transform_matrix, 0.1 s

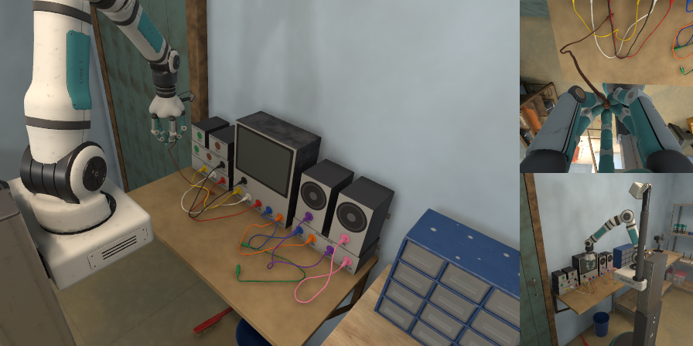R 437 242 323, -2 2 -100, -79 -61 0, 11, tips 0 -15 144, 14 -4 144, 8 9 146, -7 11 144, -10 -4 145. Base. Camera -96 -623 853, 63 55 -55, 69 -72 7
matrix: 0.615 -0.789 -0.019 0.437 -0.788 -0.615 0.023 0.242 -0.030 0.001 -1.000 0.323; gripper: 0.011; thumb: 0.000 -0.015 0.144; index: 0.014 -0.004 0.144; middle: 0.008 0.009 0.146; ring: -0.007 0.011 0.144; little: -0.010 -0.004 0.145
base: 0.000 0.000 0.000

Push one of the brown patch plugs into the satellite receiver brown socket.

gripper: 0.000; thumb: 0.002 -0.001 0.135; index: -0.011 -0.007 0.129; middle: -0.015 -0.013 0.121; ring: 0.002 0.002 0.137; little: 0.016 0.012 0.121
